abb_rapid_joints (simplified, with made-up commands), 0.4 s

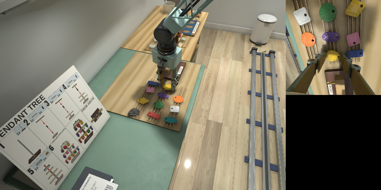R joints 9 50 92 -17 38 97, 869 -198 890, -1 -18 -98, 100 -5 0, 60. Torso joints 160. Base. Camera 479 644 1656, 40 -61 -68, -84 -55 0
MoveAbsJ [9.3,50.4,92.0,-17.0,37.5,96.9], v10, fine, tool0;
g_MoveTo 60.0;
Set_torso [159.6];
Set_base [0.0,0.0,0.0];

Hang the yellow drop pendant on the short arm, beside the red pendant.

MoveAbsJ [9.3,48.8,92.3,-15.3,38.0,93.9], v60, fine, tool0;
g_MoveTo 55.6;
Set_base [0.0,-0.2,0.0];
